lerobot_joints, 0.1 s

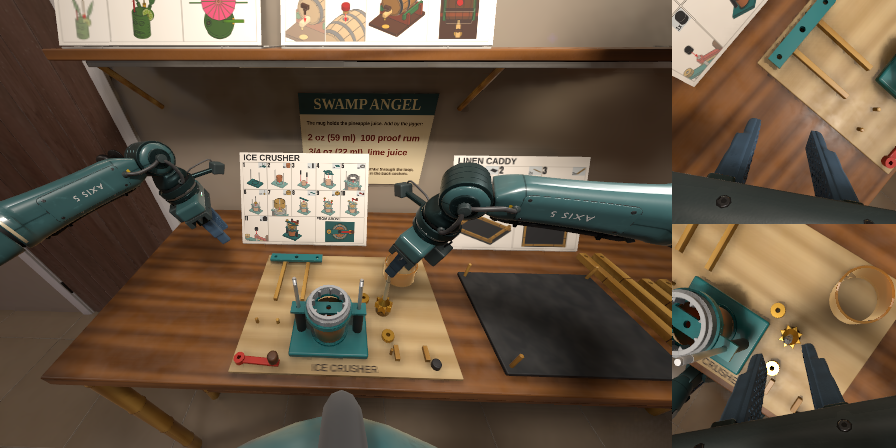R joints 97 46 -97 116 -95 68 26, 452 -117 194, 23 24 -94, 70 -71 0, 34. L joints 78 52 -73 79 -86 81 -38, 561 286 184, 15 -30 -94, -89 -45 0, 44. Torso joints 409. Base. Camera 116 1 551, 80 2 -61, 2 -100 0
{"right_j1.pos": 96.9, "right_j2.pos": 46.1, "right_j3.pos": -97.0, "right_j4.pos": 115.7, "right_j5.pos": -95.0, "right_j6.pos": 68.4, "right_j7.pos": 26.5, "right_grip.pos": 31, "left_j1.pos": 78.3, "left_j2.pos": 52.1, "left_j3.pos": -72.6, "left_j4.pos": 79.4, "left_j5.pos": -86.4, "left_j6.pos": 80.8, "left_j7.pos": -37.6, "left_grip.pos": 40, "t1.pos": 408.9, "forward.pos": 0.0, "left.pos": 0.0, "turn_left.pos": 0.0}

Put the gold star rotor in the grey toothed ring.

{"right_j1.pos": 93.9, "right_j2.pos": 46.7, "right_j3.pos": -100.6, "right_j4.pos": 115.8, "right_j5.pos": -99.7, "right_j6.pos": 63.5, "right_j7.pos": 27.0, "right_grip.pos": 31, "left_j1.pos": 78.3, "left_j2.pos": 52.1, "left_j3.pos": -72.7, "left_j4.pos": 79.5, "left_j5.pos": -86.4, "left_j6.pos": 80.8, "left_j7.pos": -37.6, "left_grip.pos": 40, "t1.pos": 409.0, "forward.pos": -0.1, "left.pos": 0.0, "turn_left.pos": 0.0}
